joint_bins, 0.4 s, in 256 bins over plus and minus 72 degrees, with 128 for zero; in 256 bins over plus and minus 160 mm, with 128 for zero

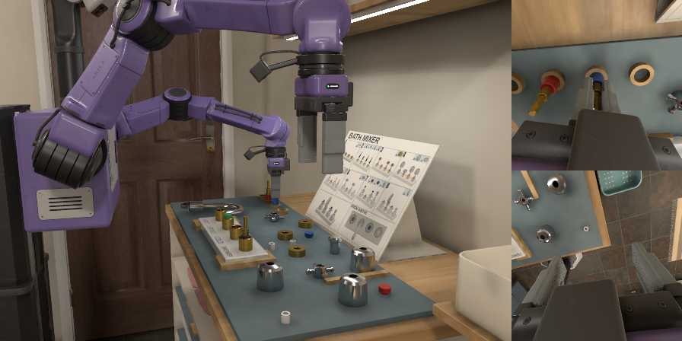R joints 152 1 -46 78 50 -98 -16, 466 -504 291, 0 0 -100, 0 -100 0, 94. L joints 111 35 53 73 -40 -87 43, 608 262 60, 0 0 -100, -19 -98 0, 13. Torso joints 722. Base. Camera 226 -1140 395, 22 96 -17, 98 -22 -1

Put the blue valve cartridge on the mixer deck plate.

128 128 128 128 128 128 128 255 138 127 128 130 137 118 133 0 128 128 128 128
